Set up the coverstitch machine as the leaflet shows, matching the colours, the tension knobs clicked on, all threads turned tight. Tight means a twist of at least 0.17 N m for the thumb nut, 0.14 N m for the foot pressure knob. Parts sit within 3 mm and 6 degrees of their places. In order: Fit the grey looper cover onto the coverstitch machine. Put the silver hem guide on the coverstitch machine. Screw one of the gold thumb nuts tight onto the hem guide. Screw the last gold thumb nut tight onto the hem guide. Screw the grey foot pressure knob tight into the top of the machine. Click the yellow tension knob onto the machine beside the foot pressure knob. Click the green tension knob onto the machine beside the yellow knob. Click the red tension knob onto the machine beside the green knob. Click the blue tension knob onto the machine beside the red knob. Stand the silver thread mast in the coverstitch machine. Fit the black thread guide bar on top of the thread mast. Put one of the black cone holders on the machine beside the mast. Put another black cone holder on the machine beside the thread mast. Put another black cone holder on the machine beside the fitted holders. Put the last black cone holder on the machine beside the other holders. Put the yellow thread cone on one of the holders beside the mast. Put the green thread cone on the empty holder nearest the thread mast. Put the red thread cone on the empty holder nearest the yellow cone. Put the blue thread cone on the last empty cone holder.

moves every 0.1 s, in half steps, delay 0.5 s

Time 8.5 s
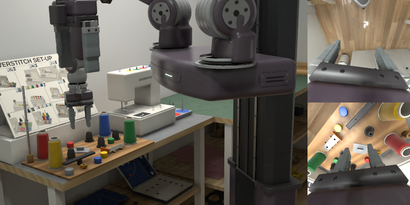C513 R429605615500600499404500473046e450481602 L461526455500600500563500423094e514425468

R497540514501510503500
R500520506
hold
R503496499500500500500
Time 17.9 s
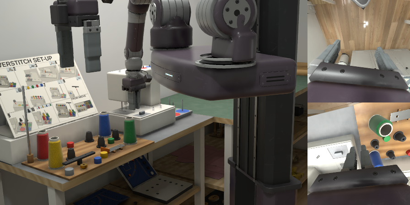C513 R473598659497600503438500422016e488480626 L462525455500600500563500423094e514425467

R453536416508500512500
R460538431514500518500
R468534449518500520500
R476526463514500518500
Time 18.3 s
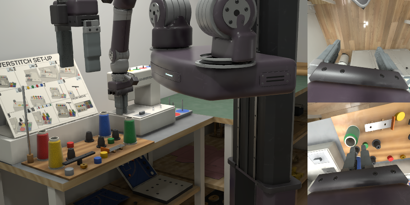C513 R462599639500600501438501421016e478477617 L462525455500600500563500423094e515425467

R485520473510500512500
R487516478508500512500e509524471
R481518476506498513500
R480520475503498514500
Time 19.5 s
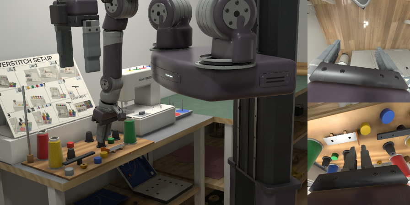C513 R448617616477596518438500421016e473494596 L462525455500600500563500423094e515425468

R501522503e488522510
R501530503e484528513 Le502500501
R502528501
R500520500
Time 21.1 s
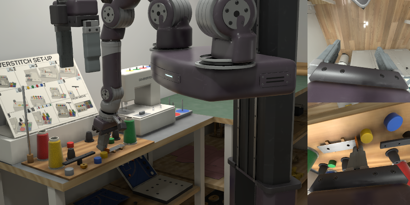C513 R447625616476595518438500421002e471502598 L462525455500600500563500423094e515426468

Re468494528 Le498500499
Re463496531
Re463496531 Le498498499
Re468498528 Le498502499
Re470500523
Re472502523 Le500500500
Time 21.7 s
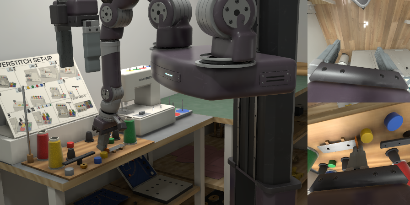C513 R447625617476595518438500421002e467501601 L462526455500600500563500423094e514425467

Re472502523
Re474502522 Le498500499
Re478504519 Le498502499
R501498498e480504518
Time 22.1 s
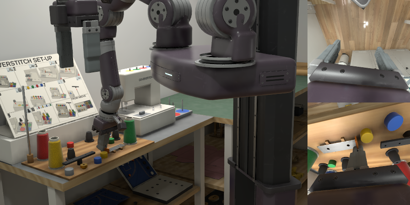C513 R447625617477595518438500421002e460501607 L462525455500600500563500423094e514425467

Re481502516
R500494500
R502474501e493478508 Le500502500
R501450503498500499500
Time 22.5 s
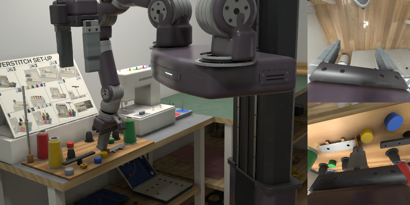C513 R447625617477595518438500421002e455501611 L462526455500600500563500423094e514425467

R502426505493500491500
R505410510488500482500
R508412514481500476500
R511420517478498474500
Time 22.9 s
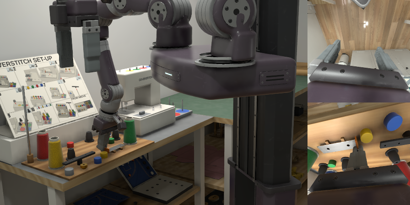C513 R447622617477596518438500421002e452500614 L462525455500600500563500423094e514425467

R512444520484498481500
R512466520492500488500
R511480517496500494500
R512480520498500495500
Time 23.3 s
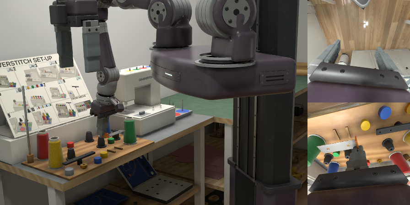C513 R448607618487599510438500421002e454480614 L462525455500600500563500423094e514425467

R516480521498500493500
R517482528497500497500
R527484551
R543486577
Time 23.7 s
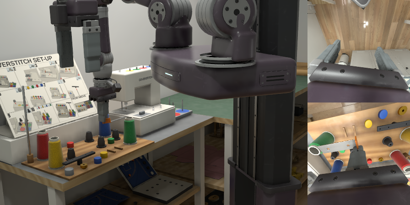C513 R450598622497600502439499421002e458472615 L462525455500600500563500423094e514425467

R552490593497500501500
R558498595500500500500
R556502594506500502500
R555502596508500507500
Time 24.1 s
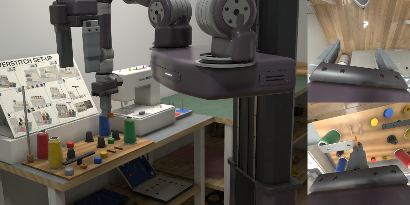C513 R454595629500600501439500421002e463469619 L462526455500600500563500423094e514425467

R553502595511500511500
R553502595513500511500
R553502595515500512500
R553504597516500515500
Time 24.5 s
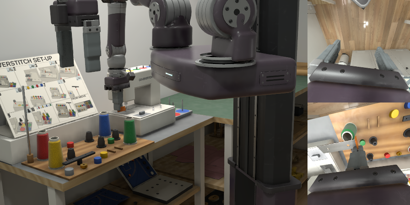C513 R465595649498600500438499421002e477471630 L462525455500600500563500423094e514425467

R552506599518500515500
R551510597517500513500
R544516587510500512500
R536522574505500510500
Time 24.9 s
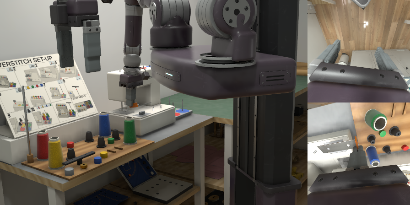C513 R475595670489599507438499421002e491475637 L462525455500600500563500423094e514425467

R526526551
R513524527
R505512508
hold
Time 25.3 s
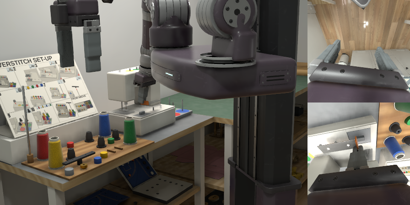C513 R485598690479596516438500421002e503484642 L462525455500600500563500423094e514425467

hold
R499498497
hold
R497500497503500499500
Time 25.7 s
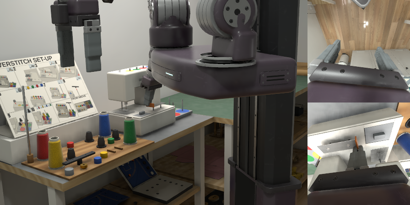C513 R489603698476596517439499421002e507493644 L462525455500600500563500423094e514425467

R498502495
R498504495502500501500
R499508497
R501510498
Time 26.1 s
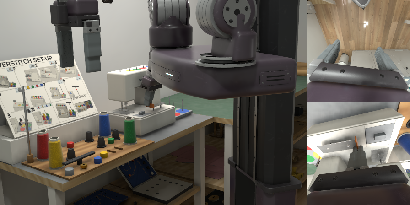C513 R489603698477596517438499421002e506493644 L462525455500600500563500423094e514425467

R501510498
R501510498
R499510497
R499508497
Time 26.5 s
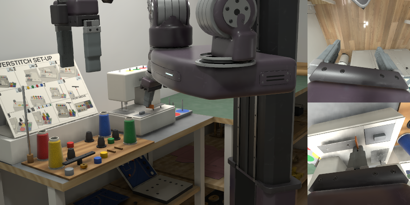C513 R488604697477595518438500421002e506494644 L462525455500600500563500423094e514425467

R501508498
R501506498
R501506498
hold
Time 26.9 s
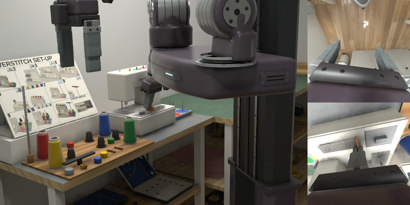C513 R488607697477595518438500421002e506497644 L462525455500600500563500423094e514425467

hold
R500500500500500500500
hold
hold
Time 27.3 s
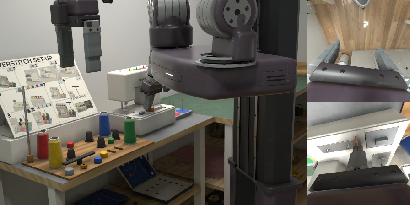C513 R488607697476595519438500421002e506498644 L462525454500600500563500423094e514425467

hold
R501498498
hold
hold
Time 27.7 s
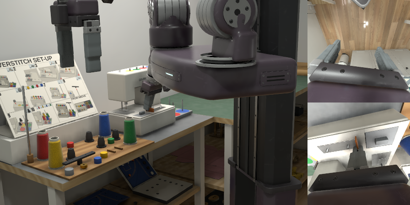C513 R488607697476595518438500421002e506497644 L462525455500600500563500423094e514425467

hold
hold
hold
hold
hold
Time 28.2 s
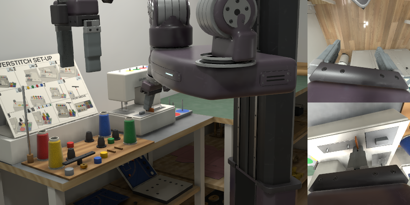C513 R488607697476595519438500421002e506497644 L462525455500600500563500423094e514425467

R501498498500500500510
hold
hold
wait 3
R500484496
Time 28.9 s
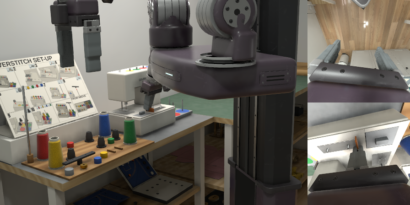C513 R488607697476595519438500421012e506497644 L462525455500600500563500423094e514425467

R497472490
R493468478501500498500
R488470463499500497526
R478474440495500492500
R470480418491500486500
R462486404488500482500
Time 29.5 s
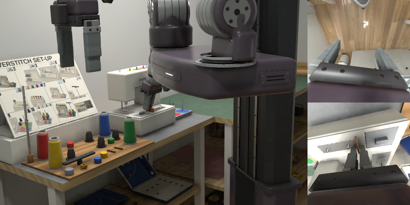C513 R488606697476595519438500421012e506494644 L462525455500600500563500423094e514425467

R457492395483500483500
R455496393482500485500
R455496393486500486500
R455496395490500488500
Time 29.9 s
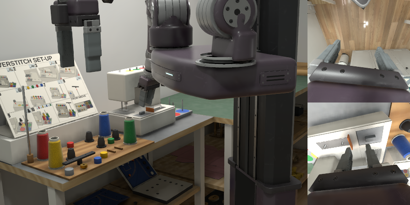C513 R484600685482597516438501421038e500484642 L462525455500600500563500423094e514425467

R455496395491500490500
R455498395492500493500
R453500394493500495500
R452508396
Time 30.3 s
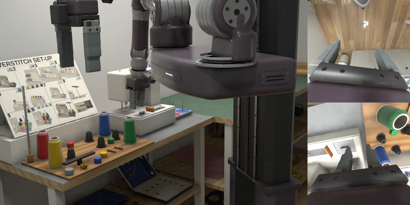C513 R476599667492599507438500422038e487477637 L462525455500600500563500423094e514425467

R453516398
R455524399
R456528402
R455530406
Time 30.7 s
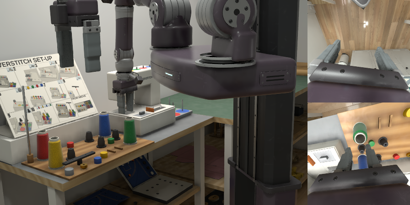C513 R466599645499600501438501422038e473473628 L462525455500600500563500423094e514425467

R454530403
R456532402
R458532404500500504500
R459532407
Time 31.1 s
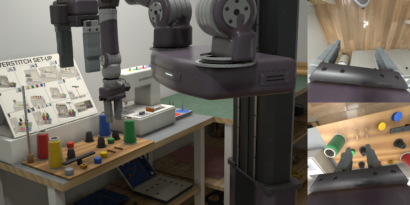C513 R456603623500600500438501422038e459477617 L462525455500600500563500423094e514425467

R460528414497500501500
R471522431
R479514453
R492508477
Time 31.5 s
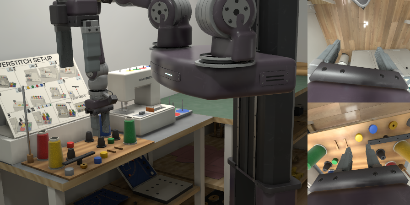C513 R446610603500600501438501422038e445483601 L462525455500600500563500423094e514425467

R497502492
hold
hold
hold
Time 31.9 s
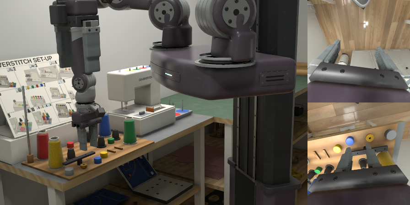C513 R439615587500600500438500422038e438488587 L462526455500600500563500423094e514425468

R503498499
B497496500
B490486500
B482474500
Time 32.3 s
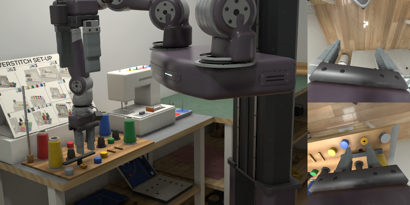C513 R438616585500600500438500422038e438489586 L462525455500600500563500423094e515425467

B476465500
B474464499
B479471499
B489484500
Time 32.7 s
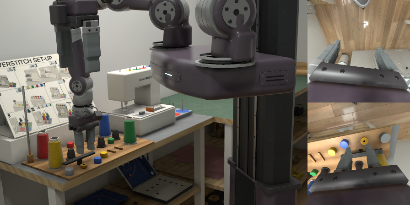C513 R438616586500600500438500422038e439489589 L462526455500600500563500423094e516425470

hold
hold
hold
hold
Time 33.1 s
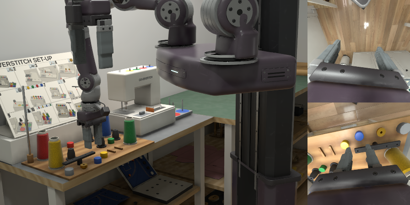C513 R445616604499600499438499422038e444489605 L468525474500600499563500422094e521425486

hold
hold
hold
hold
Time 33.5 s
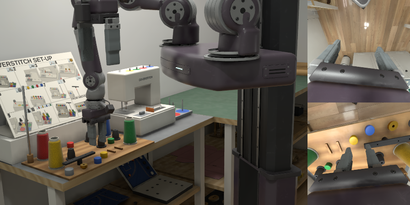C513 R445616604500600500438500422038e444489605 L468526473500600500563500423094e521425487

hold
hold
R495498481
R488498459
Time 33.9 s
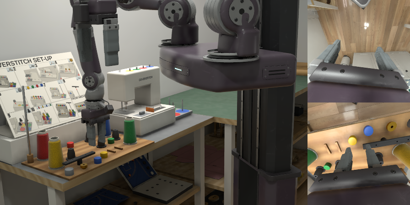C513 R445616606499600499438499422038e445489606 L469525476500600500563500422094e521425488

R480500435
R473502419
R472508416
R475514426
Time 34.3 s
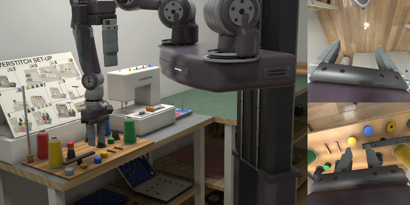C513 R444616605500600500438500422038e444489604 L468526474500600500563500423094e521425487

R484520447
R492520471
R498514489
hold
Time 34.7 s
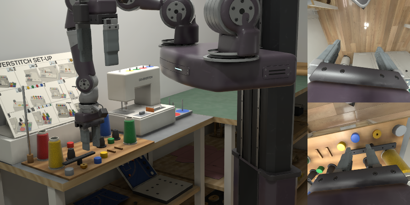C513 R439616590500600500438500422038e441490588 L469525475500600500563500423094e521425487

R502498501500498500500
hold
R503498499
R503500499
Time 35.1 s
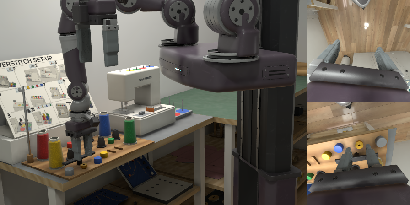C513 R436621581500600500438500422038e441494581 L469526474500600500563500423094e521425487

R504510500
R506520500
R504526500
R503528499
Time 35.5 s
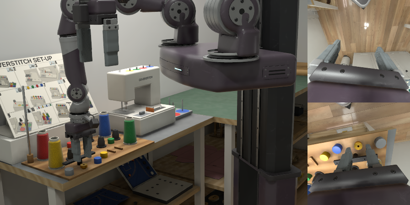C513 R436621580500600500438500421038e441494581 L469525475500600500563500423094e521425487

R503520499
R503512499
hold
hold
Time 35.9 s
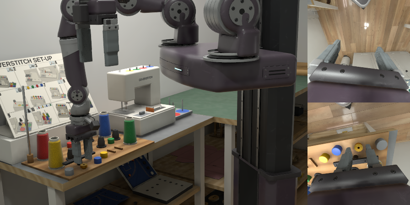C513 R436624580500600500438500421038e441498581 L469525475500600500563500423094e521425487

R502498501500502500477
hold
hold
hold
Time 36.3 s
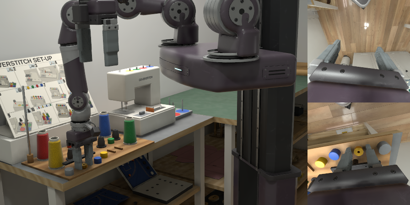C513 R436628580500600500438500421038e440501581 L469525475500600500563500423094e521425487

hold
hold
hold
hold
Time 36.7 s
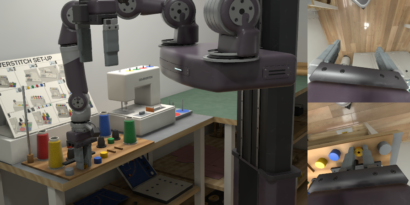C513 R436628580500600500438500422023e440501581 L469525475500600500563500423094e521425487

R503498503
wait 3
R503480499
R503460499
R502444501
R502438501
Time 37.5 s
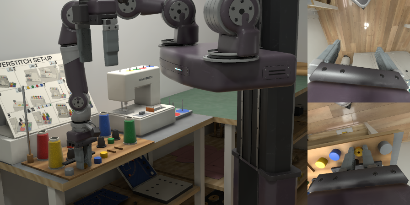C513 R436628581500600500438500422023e440501581 L469525475500600500563500423094e521425487

R502446501
R503464499
R503482499
hold
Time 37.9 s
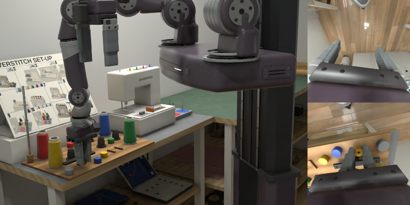C513 R437621581500600500438500422023e441494581 L469526475500600500563500423094e521425487

hold
hold
R502498501
R500498500
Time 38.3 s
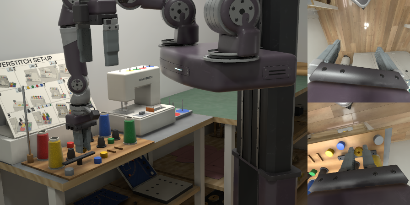C513 R437613581500600500438500422023e442486581 L469525475500600500563500423094e521425487

R497498501
R496498500e510502502 Le497500501
R496498500e519502501 Le496500499
Re527504502 Le496500499
R504498501e529504503 Le498500499
R506498500e531504503 Le500500500
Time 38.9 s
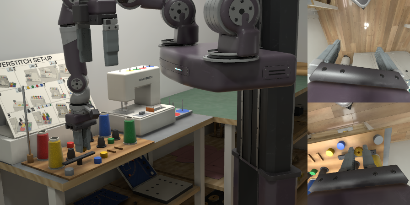C513 R436613581500600500438500422023e442486581 L469525475500600500563500423094e521425487

R508498501e529504503 Le499500497
R508498501e520504503
R506498500e513502501 Le502502501
hold
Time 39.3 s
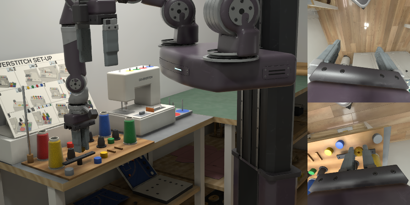C513 R435613581500600500438500422023e447487582 L469525475500600500563500423094e521425487

hold
hold
hold
R517492524500502500500
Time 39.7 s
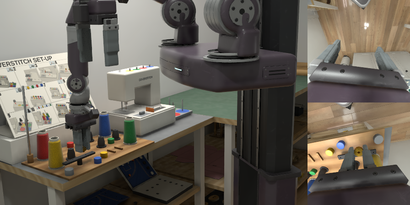C513 R437613581500600500438500422023e451488582 L469526475500600500563500423094e522425487

R531484548500506500500
R541478572500516500500e527478558 Le498498499
R551474586500528500500e544476570
R554472594500534500500e555476575 Le498500499
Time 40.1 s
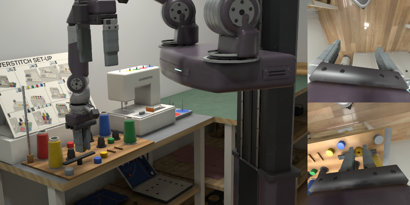C513 R436613581500600500438500422023e451488582 L469526475500600500563500423094e522425487

R554472594500536500500e551474573
R554470594500536500500
R556470594501538498500
R556472594501538498500
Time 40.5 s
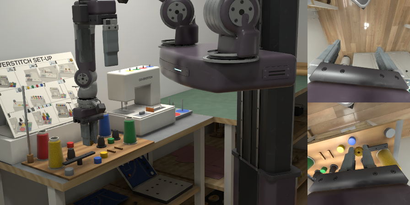C513 R446608597500600500427499432023e457483593 L469526475500600500563500423094e521425487

R555474596501538498500
R555474596502536501500
R557476597502536501500
R558482595501538498500
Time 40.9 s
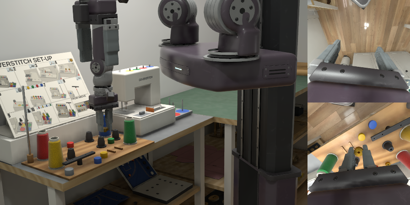C513 R455603614499600499413499450023e468478609 L469526475500600500563500423094e521425487

R557488597501538498500
R556492599501536498500
R557496597501536498500
R556498599503538499500
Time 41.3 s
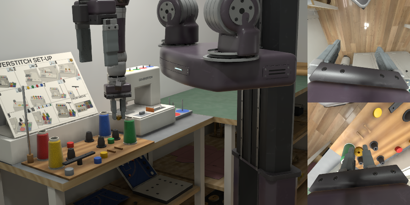C513 R468598637499600499402499478023e479473624 L469525475500600500563500423094e521425487

R556498599503538499500
R557498597502536501500
R556498599502538501500
R556500599504538501500
